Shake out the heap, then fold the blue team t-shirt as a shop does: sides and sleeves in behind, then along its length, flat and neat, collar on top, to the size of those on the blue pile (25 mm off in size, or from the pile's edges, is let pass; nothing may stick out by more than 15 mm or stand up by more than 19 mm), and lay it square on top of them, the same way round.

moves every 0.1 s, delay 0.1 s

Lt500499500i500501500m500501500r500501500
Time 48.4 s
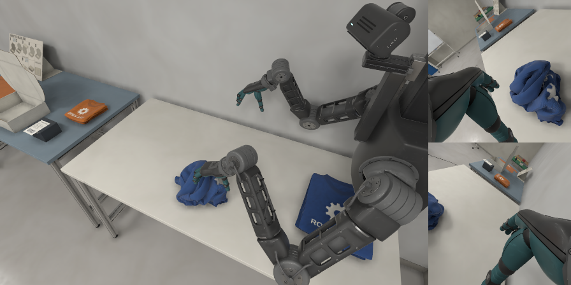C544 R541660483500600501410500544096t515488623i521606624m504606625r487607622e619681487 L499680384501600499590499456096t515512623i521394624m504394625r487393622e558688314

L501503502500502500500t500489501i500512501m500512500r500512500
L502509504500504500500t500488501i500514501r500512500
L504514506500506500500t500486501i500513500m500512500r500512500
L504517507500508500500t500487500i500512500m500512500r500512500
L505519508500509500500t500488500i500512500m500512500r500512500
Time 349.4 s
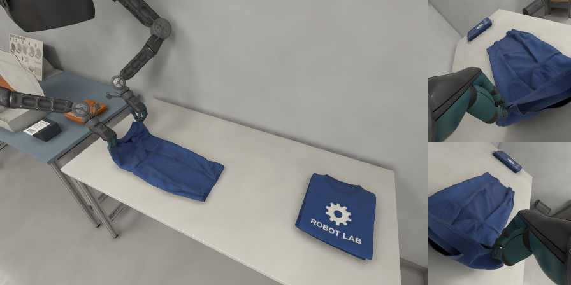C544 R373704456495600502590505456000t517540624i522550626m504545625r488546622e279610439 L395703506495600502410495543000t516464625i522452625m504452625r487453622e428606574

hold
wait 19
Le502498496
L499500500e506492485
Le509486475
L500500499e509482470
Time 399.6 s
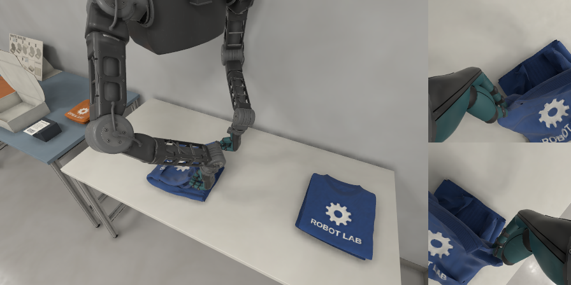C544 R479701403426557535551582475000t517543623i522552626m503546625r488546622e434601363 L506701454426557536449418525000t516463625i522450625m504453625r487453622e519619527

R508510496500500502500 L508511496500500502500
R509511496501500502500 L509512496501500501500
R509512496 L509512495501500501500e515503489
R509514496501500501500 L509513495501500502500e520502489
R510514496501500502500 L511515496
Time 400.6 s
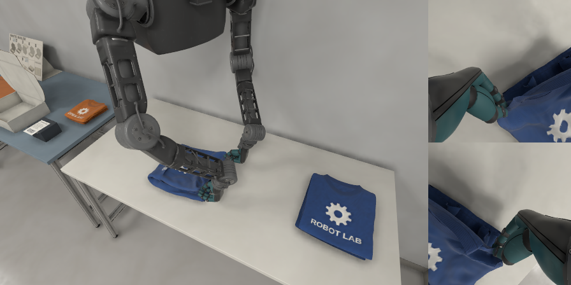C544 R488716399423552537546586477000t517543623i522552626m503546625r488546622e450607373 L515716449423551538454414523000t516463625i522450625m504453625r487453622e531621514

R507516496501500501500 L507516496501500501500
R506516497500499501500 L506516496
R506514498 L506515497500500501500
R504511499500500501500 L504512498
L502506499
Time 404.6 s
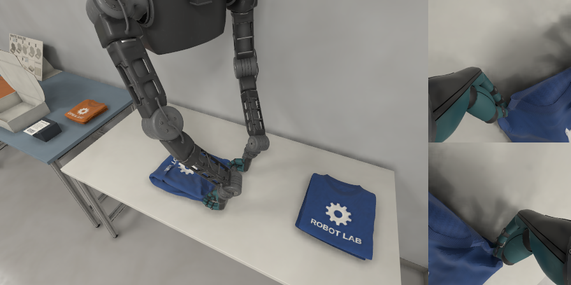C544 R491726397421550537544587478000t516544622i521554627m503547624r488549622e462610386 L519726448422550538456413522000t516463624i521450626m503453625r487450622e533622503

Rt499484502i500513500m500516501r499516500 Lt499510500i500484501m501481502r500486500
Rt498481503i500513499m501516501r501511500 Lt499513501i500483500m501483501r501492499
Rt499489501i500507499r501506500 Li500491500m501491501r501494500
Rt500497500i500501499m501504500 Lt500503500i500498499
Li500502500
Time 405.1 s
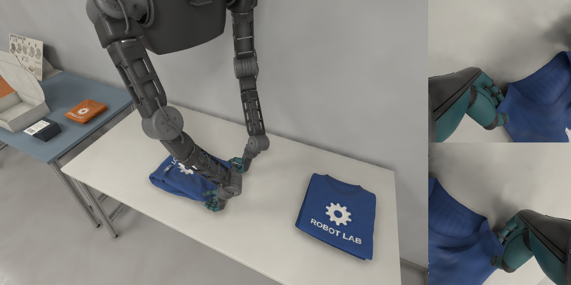C544 R491726397421549537544587478025t515527624i521567625m504567625r488566622e462610386 L519726448422550538456413522026t515473624i521432626m504433625r488434622e533622503

hold
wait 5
R502499499 L502499499
R505497497 L505497498
R508495496 L509496496
R510494495 L511495495
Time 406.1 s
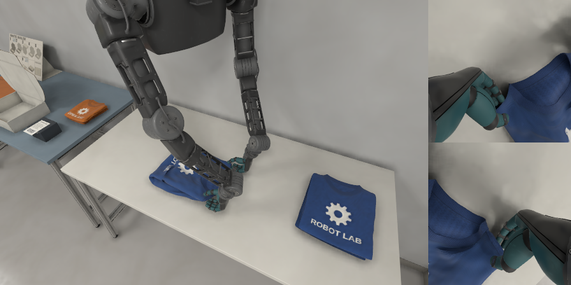C544 R493725396422550537544587478024t515527624i521567625m504566625r488567622e463610386 L521725447422550538456413522025t515473624i521434626m504433626r488433622e534621503

R510493495 L511493494
R510491495 L511491495
R510489495500500499500 L511490495500500499500
R510488495499500497500 L511488495499500497500
R509486495498500496500 L510486495498500496500
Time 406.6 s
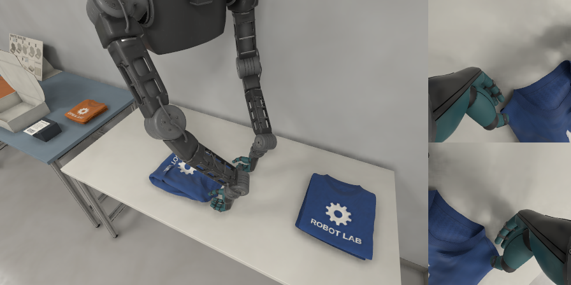C544 R499720393423551537546586478024t515527624i521567625m504566625r488567622e463608383 L527720444423552537454414523025t515473624i521434626m504433626r488433622e537621504

R507485496498500496500 L508485496498500496500
R506484497498500496500e489492480 L507484497498500497500
R504484498498500497500 L505484497498500497500
R503485498499500497500 L504484498499500497500
R501487500499500497500 L502485499499500497500
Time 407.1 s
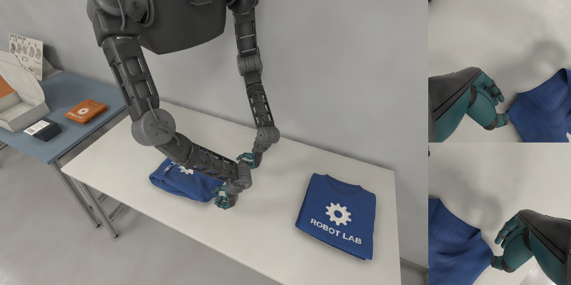C544 R502712392426558535552582475024t515527624i521567625m504566625r488567622e457605373 L530712442426558536448418526025t515473624i521434626m504433626r488433622e538621510

R500487499499500497500 L502487499499500497500
R500488500499500498500 L501488500499500497500
R499492500499500498500 L500492500
R499496501
L501499500
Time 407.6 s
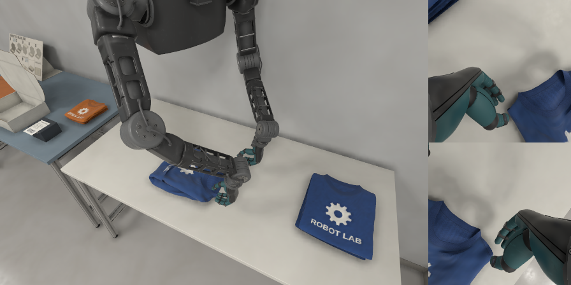C544 R502707392429562533556579473024t515527624i521567625m504566625r488567622e453603369 L531708442429561535445421527025t515473624i521434626m504433626r488433622e538620514

R500500500
hold
B504502500
B515506500
B529510500
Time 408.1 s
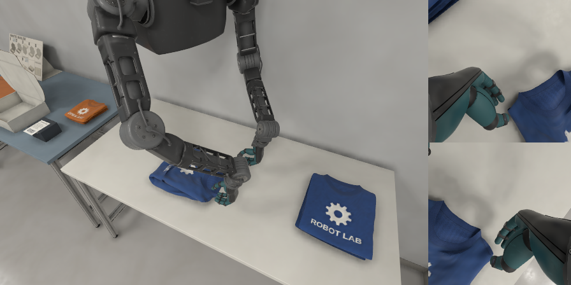C544 R503707392429561534555579474024t515527624i521567625m504566625r488567622e455603367 L533708441429561535445421527025t515473624i521434626m504433626r488433622e540620513

B536513500
B532512499
L499500501500500500500 B518507499
B505502498
L496501502 B499499493
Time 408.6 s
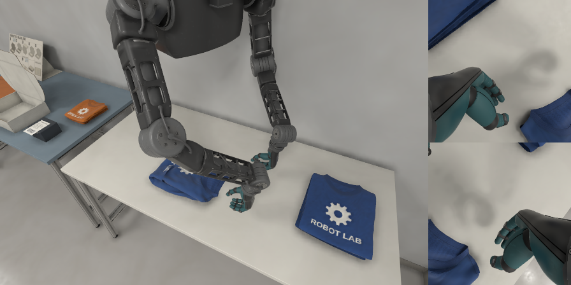C544 R517707385429562534556579473024t515527624i521567625m504566625r488567622e466603362 L546707434429561535445421527025t515473624i521434626m504433626r488433622e552620507

B498499486
B499500478
B500500471
B500500465
B500500459
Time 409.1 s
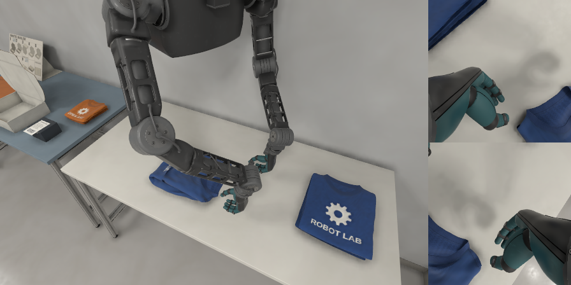C544 R509707383432562540553579468024t515527624i521567625m504566625r488567622e457603364 L542707430432561541448421532025t515473624i521434626m504433626r488433622e555620501

B500500452
B500500446
B500500441
B500500437
B500500432
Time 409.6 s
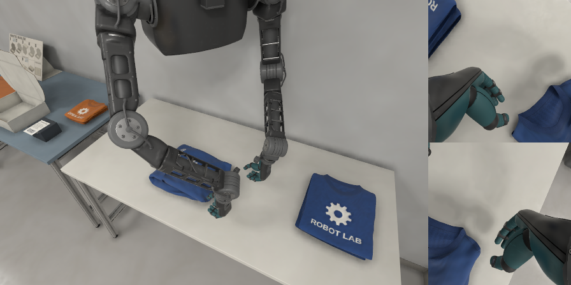C544 R492707380441562553545579458024t515527624i521567625m504566625r488567622e438603372 L535707419442561554455421542025t515473624i521434626m504433626r488433622e562620486

B500500427
B500500424
B500500421
B500500418
B500500416
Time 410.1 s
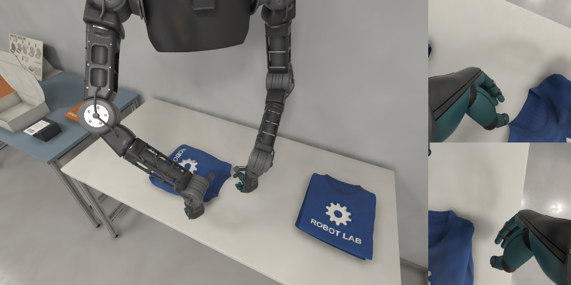C544 R469707381459562567532579447024t515527624i521567625m504566625r488567622e414603389 L521707407459561568469421553025t515473624i521434626m504433626r488433622e566620463

B500500415
B500500414
B500500414
B500500414
B500500415
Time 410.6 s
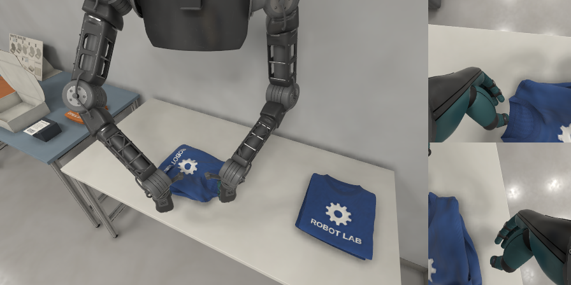C544 R447707389479562576516579440024t515527624i521567625m504566625r488567622e398603409 L504707399480561577485421559025t515473624i521434626m504433626r488433622e563620443

B500500416
B500500418
B500500421
B500500424
B500500428
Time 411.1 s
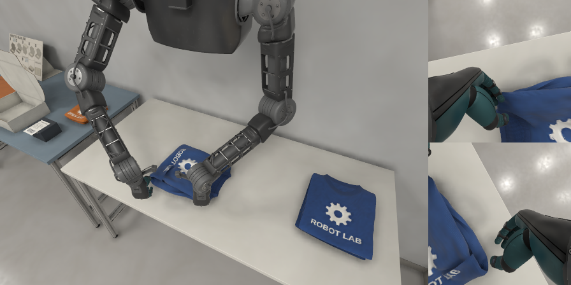C544 R425707406505562579495579439024t515527624i521567625m504566625r488567622e385603443 L482707396506561579505421561025t515473624i521434626m504433626r488433622e552620416

B500500432
B500500437
B500500441
B500500447
B500500453
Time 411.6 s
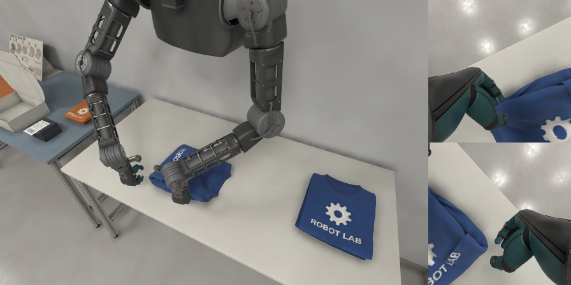C544 R414707421523562575481579441024t515527624i521567625m504566625r488567622e384603467 L467707399524561575519421558025t515473624i521434626m504433626r488433622e540620402

B500500459
B500500465
B500500472
B500500479
B500500486
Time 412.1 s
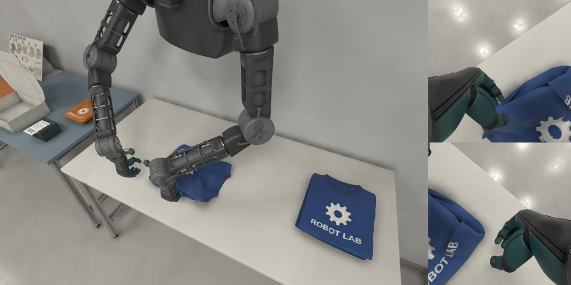C544 R409707430532562572474579444024t515527624i521567625m504566625r488567622e385603479 L460707401533561572526421555025t515473624i521434626m504433626r488433622e532620396

B500500492
hold
hold
hold
Lt506497501i501494500m500499500
Lt529484497i502478501m499486504r499493501
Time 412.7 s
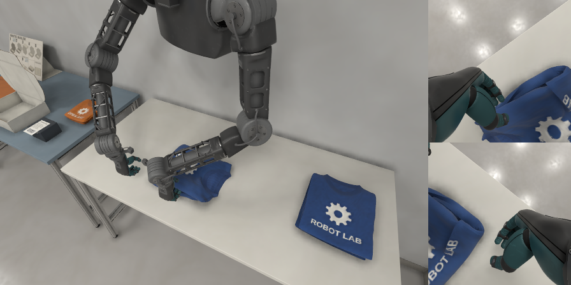C544 R409707431533562572474579444024t515527624i521567625m504566625r488567622e385603480 L459707402534561571527421555025t515473624i521434626m504433626r488433622e531620396

Lt547466484i503449492m499453501r498478503
Lt543450468i504439478m500435490r497451495
Lt517444457i503455477m501434472r496440482
Lt492455463i502477483m501460475r497449474
Lt488475480i501491492
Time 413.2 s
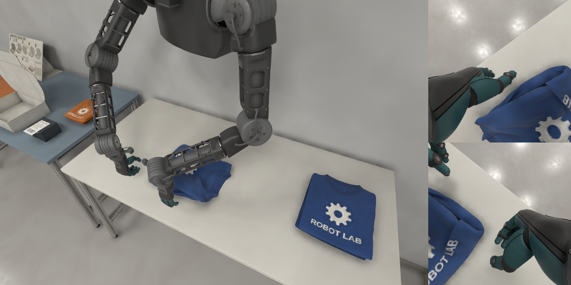C544 R409707431533562572474579444024t515527624i521567625m504566625r488567622e385603480 L459707402534561571527421555037t569413586i526365606m504356611r483373613e531620396

Lt495493494i501493493
Lt496498500r500497497
Rt506503501i500505501m500501501
Rt530517496i501528500m500515503r499507501
Rt547535484i504555489m500541503r498522503 Lt498499500r500499498
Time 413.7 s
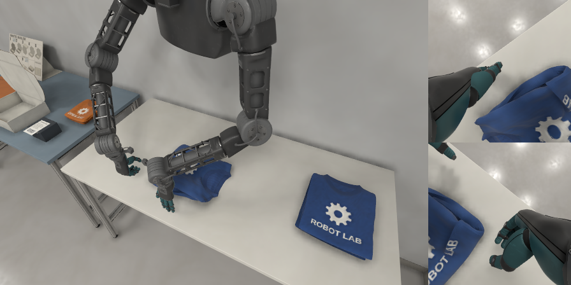C544 R409707431533562572474579444027t526532625i521576627m504571627r487568622e385603480 L459707402534561571527421555030t556397575i527356597m504347603r482355598e531620396

Rt543550467i505562476m500570487r497550495
Rt515556457i504542476m500566475r496561482 Lr500500499
Rt490544465i502519485m501541476r497551474 Lr500501501
Rt488523481i501508492
Rt493509492i500505494m500505494
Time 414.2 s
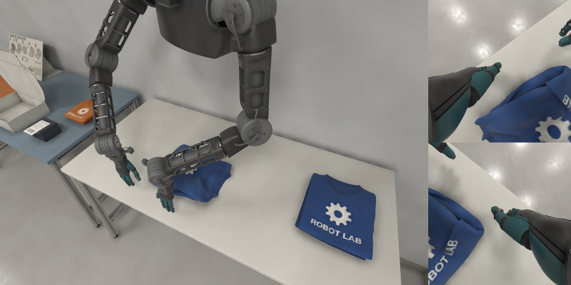C544 R409707431533562572474579444030t559601576i527640601m505652604r483642601e385603480 L459707402534561571527421555030t555396575i527356597m504347603r482355597e531620396

Rt497503498m500503496r500503497
R501498502498500501500t497502499i500502498m500502497 L502498502498500501500
R504495504495500502500t498501501r500500499 L505495504495500502500
R507493507493501503500r500502498 L508492508493500503500
R509491507492501504500 L509491509492500504500
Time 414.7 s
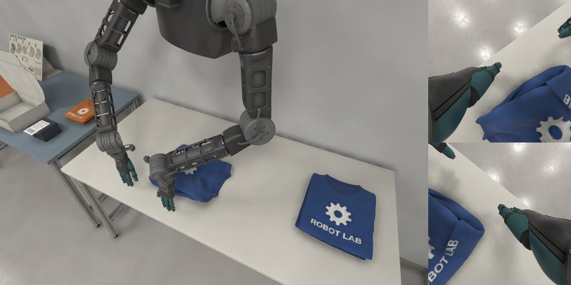C544 R410706432532566568472575441029t556604574i527644596m504651605r483644599e384602483 L460706403533565568528424559030t555396575i527356597m504347603r482355598e534620396

R509490507491501505500m500503497r500501498 L509491508491500505500
R509490506490500505500r500502498 L510491509490501505500
R510490507490500504500 L510490510490501505500
R510491508489501505500m500502498r500501498 L511490510489500505500
R511492509489501505500m500501499r500502498 L512491510489500505500
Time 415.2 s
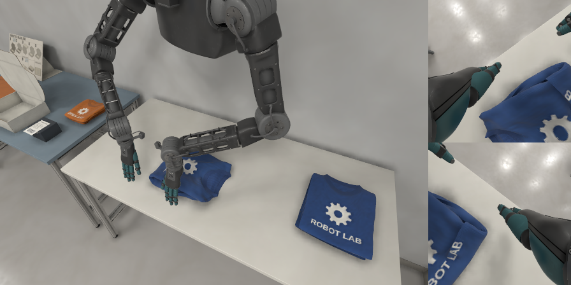C544 R415701435525581553465559427030t556604574i527644597m504654601r483645598e378600497 L465701407526581553536441572030t555396575i527356597m504347603r482355598e548617401

R512492509488501505500m500501499 L512492511488500506500
R511492508488501506500r500501498 L512493510488500506500
R512493509488501506500r500502498 L513494511487501506500
R513495509487501506500e503500521 L513495511487501506500
R512496510487501506500r500501498 L513496512487500507500
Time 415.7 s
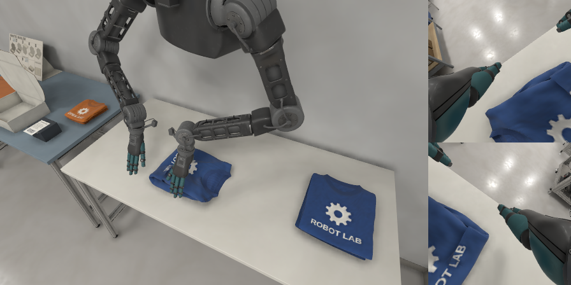C544 R420698439518592535459540418030t556604574i527644597m504655600r483644599e379599508 L471698412518592535541461582030t555396575i527356597m504347603r482355598e558613406

R512497510487500506500r499502498 L513498512486500507500
R512498510488500506500 L514501513486500507500
R512500510488500506500r500502497 L513503513486500507500
R512501510488500506500r500502498 L513504512485500507500e509493511
R511502511489500506500 L513505512486501508500
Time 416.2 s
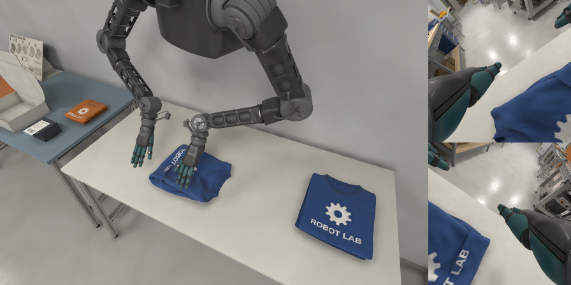C544 R427697444506599511456513411031t556604574i527644597m504655600r483644599e384601521 L478698418504600508545491589030t555396575i527356597m504347603r482355598e567608415

R510503510489500506500r500501498 L513506511486501507500
R511504509489500506500r500502498 L512507510486500507500
R511504510490499505500 L511507510487500507500
R510504509490499505500r500501498 L511507509488500506500
R509505508491500505500r500502498 L510507509489500506500
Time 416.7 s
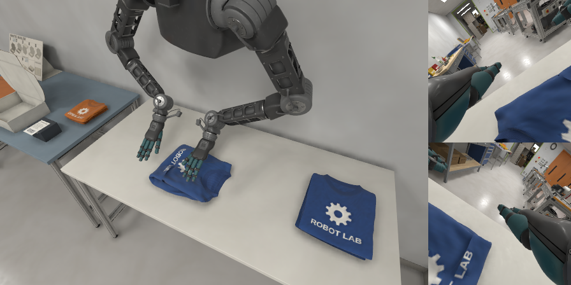C544 R432699448496600492456491410031t556604574i527644597m504655600r483645598e391603528 L484701423492598483545519587030t555396575i527356597m504347603r482355598e567607420

R509505508491500505500e510506502 L509506509489500506500
R508505506492500504500r500501498 L508506506490500505500
R507504506492500504500r500502498 L507506506491500504500
R507504506493500503500 L507505505491500504500
R505503504495500502500r500501498 L505503504494501503500
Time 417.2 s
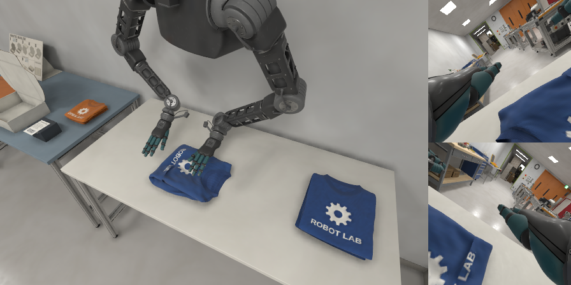C544 R436701451489597477458474413031t556604574i527644597m504655600r483645598e396606529 L488704426483592466543538582030t555396575i527356597m504347603r482355598e563609424

R502501501r499502498 L501502501
hold
Rr500502497
Rr500502498
R500502500 L501502500
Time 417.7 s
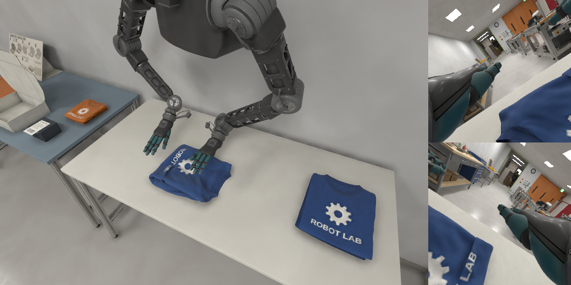C544 R437701452488596475458473414031t556604574i527644597m504655600r482644599e397606529 L488705427481591464543540581030t555396575i527356597m504347603r482355598e562610424

R500508500r500501498e500508500 L500508500e499508500
R500516500r500502498e500516500 L500516500e499517500
R500523500e500522499 L500522500e498522500
R500526500r500501498e502523498 L500525500e496523501
R500523500r500502498e501522499 L500524500e497522501
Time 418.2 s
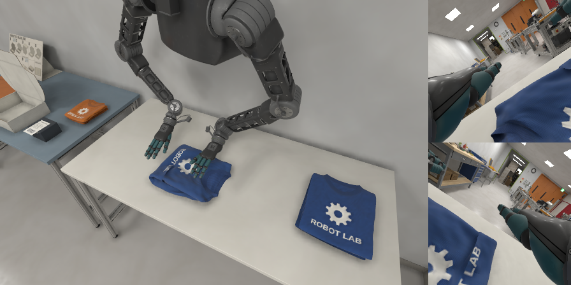C544 R437711452488596475458473414030t556604574i527644597m504655600r483645598e397614528 L488714427481591464543540581030t555396575i527356597m504347603r482355598e561618424

R500520500e500520501 L500521500e500521501
R500520500r500501498e500521501 L500520500e500521500
R500520500r500502498e499521500 L500520500e500521500
R499521500e499521500 L500520499e500521500
R499521500r500501498e500521500 L500521500e500521500
